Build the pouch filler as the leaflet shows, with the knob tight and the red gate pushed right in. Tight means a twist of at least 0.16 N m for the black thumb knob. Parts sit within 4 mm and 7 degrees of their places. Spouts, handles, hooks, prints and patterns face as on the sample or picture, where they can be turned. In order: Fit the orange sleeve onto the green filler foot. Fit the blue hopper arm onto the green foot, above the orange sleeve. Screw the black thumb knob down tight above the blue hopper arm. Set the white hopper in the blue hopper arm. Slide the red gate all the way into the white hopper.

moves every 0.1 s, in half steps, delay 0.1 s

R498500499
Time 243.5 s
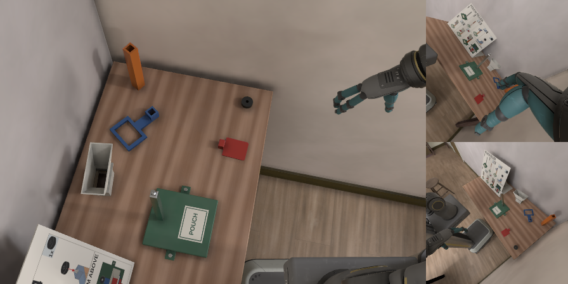C566 R579688353500600500400500499080t513490603i518589604m503590605e612648279

B502496500
B508486500
R497500503 B515471500
B522459501
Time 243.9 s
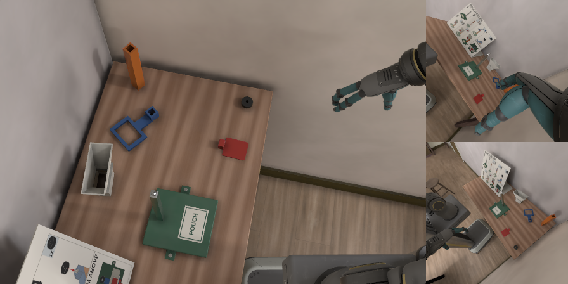C566 R579688354500600500400500499080t513490603i518589604m503590605e611648281

B527450501
B529447501
B527449501
B523457501
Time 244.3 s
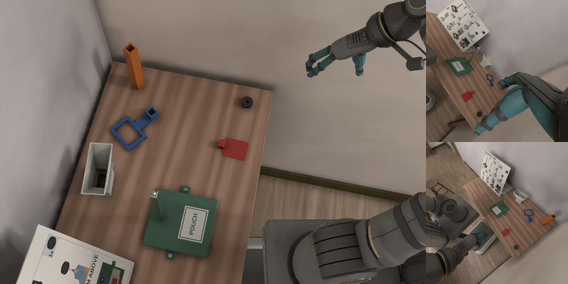C566 R566689377500600500400500499080t513490603i518589604m503590605e601648300

B517467501
B510481500
hold
hold
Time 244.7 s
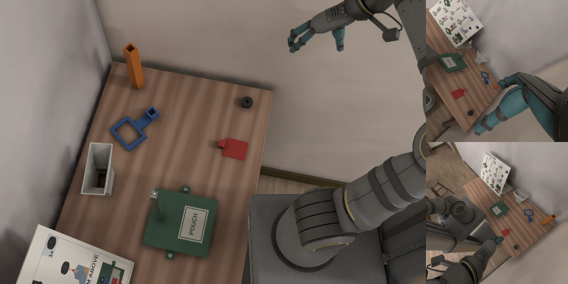C566 R559689389500600500400500499080t513490603i518589604m503590605e593648314

hold
hold
hold
R497504501
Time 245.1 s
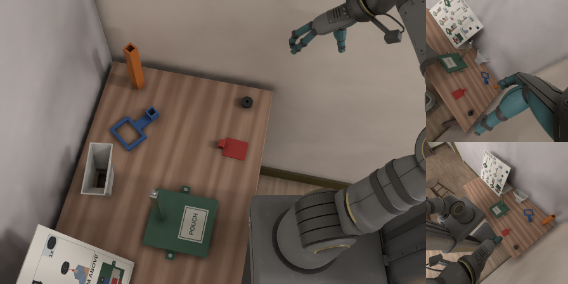C566 R560689388500600500400500499080t513490603i518589604m503590605e593648314

R498514499e500514500
R498526499e500526500
R498528499e500532500
hold
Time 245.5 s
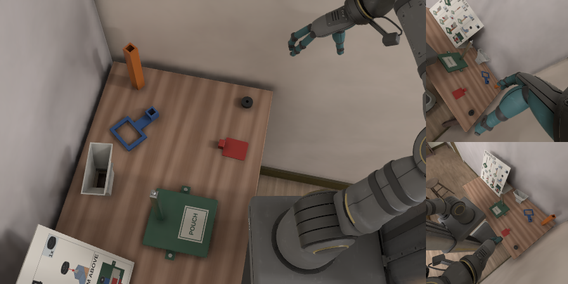C566 R560691388500600500400500499080t513490603i518589604m503590605e593649314

hold
hold
hold
R486496496500502500500t500503501i500497501m500497500
R470492489500504500500t500509501i500491501m500491500
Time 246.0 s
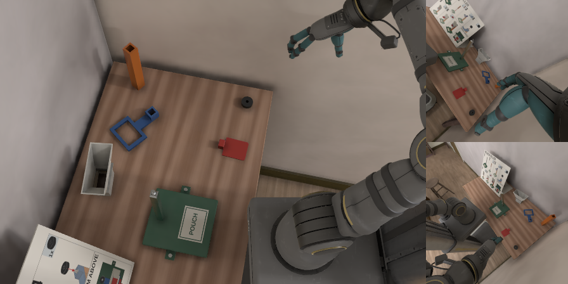C566 R560693388500600500400500499080t513490603i518589604m503590605e593652314

R440488477500510500500t500512501i500489501m500488500
R412490471500514500500t500511500i500490500m500489500
R385492468500518500500t500504500i500499500m500499500
R366496471500520500500i500499500m500499500
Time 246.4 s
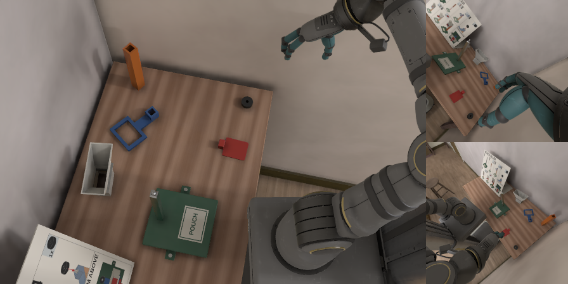C566 R553691385500600500400500503064t513501605i518577606m503578605e590650311

R357500477500520500500t500503500i500499500m500499500
R355504485500522500500t500510500i500493500m500495500
R355510496500522500500t500502500i500498500m500497500
R355512505499522502500t500505500i500497500m500497500
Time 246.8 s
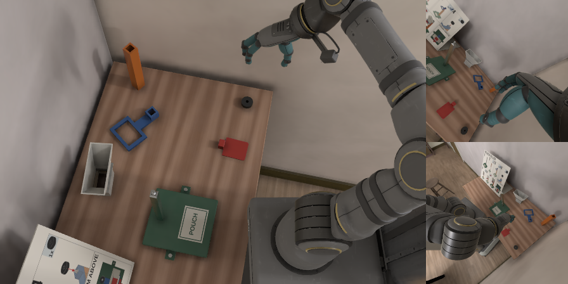C566 R531691382501600500401501515058t513505605i518575606m503576605e582645307

R355516516499522502500t500496500i500501500m500499500
R355518525499522502500m500501500
R359522535502522501500m500501500e319492498
R364524544502520501500e302510497
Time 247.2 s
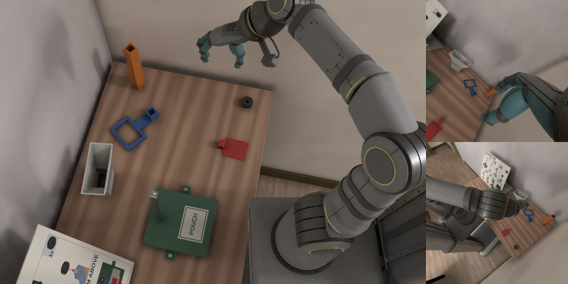C566 R508693383500600499404501527055t513506605i518574606m503574605e567641309

R370530556504520500500e310532509
R374538566502520501500e337550530
R380546573502522501500e363562546
R383550579501522503500e382572557
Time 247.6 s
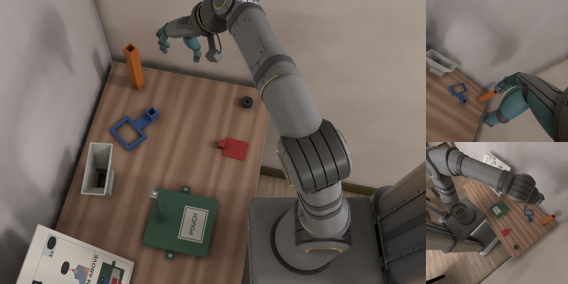C566 R486698391501600500408501538058t513504605i518574606m503575605e536645310

R392556583501522503500
R399562588502520501500
R409572591502520501500
R416580589502522501500
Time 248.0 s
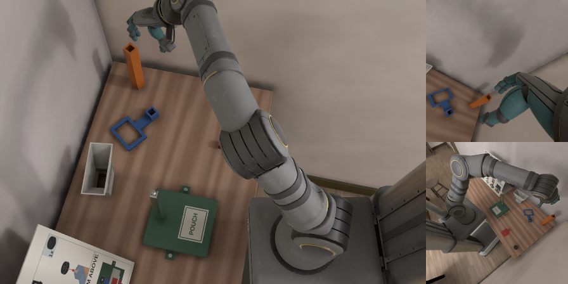C566 R469707404501600499413501549058t513504605i518574606m503575605e518657321

R428590586502522501500
R439600582502522501500
R452606568502520501500
R466608552502518501500
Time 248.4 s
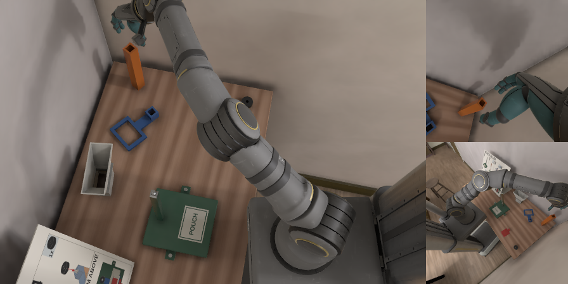C566 R458719417501600499419501559058t513504605i518574606m503575605e511674335

R479590532502514501500
R488566517504510502500
R495538506
R497518501502502501500
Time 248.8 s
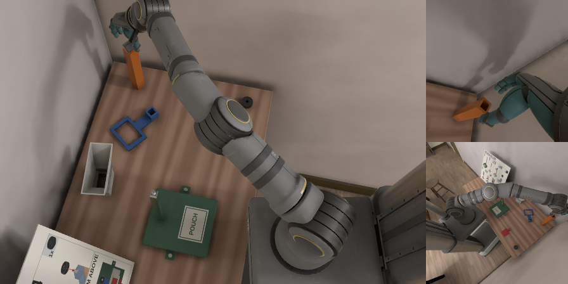C566 R452737426501600499426501567058t513504605i518574606m503575605e510686342

hold
hold
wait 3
R499496497
hold
